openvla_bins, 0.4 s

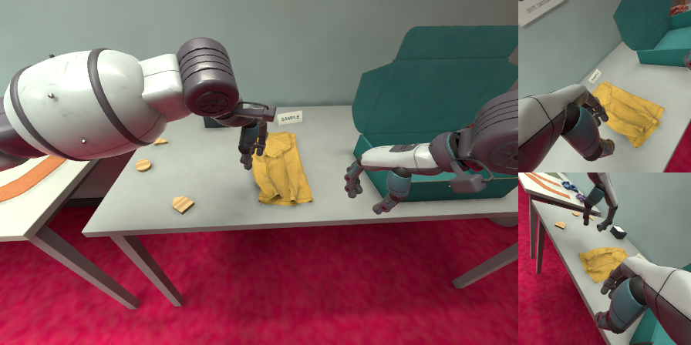R 249 59 468, 1 75 67, -57 -55 62, 40, tips 21 28 153, 30 88 155, 6 88 154. L -17 -43 528, 0 74 67, -34 63 -69, 40, tips 21 -28 153, 30 -88 154, 6 -89 155. Base. Head -5 42. Camera 490, 0 -74 -67

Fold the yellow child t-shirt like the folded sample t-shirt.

111 100 159 128 133 133 85 128 128 128 128 128 128 128 128 128 129 102 158 128 129 129 87 128 128 128 128 128 128 128 128 128 128 128 128 128 128
